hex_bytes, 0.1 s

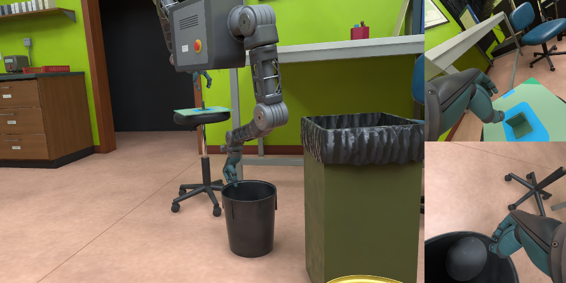R 66 528 1573, 25 89 -38, -49 46 74, 0, tips 16 37 123, 20 51 125, 4 51 125, -12 45 120. L -56 98 2070, 17 98 4, -94 17 -29, 45, tips 15 -17 124, 21 -77 125, 3 -77 125, -12 -77 121. Base. Camera 792, -1 20 98, 100 7 0

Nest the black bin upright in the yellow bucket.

8057A173E800800800FFF7FF80F7F88008008008008008007FD80C80780080080080080080087F800800800800800800800800800800800800800800800
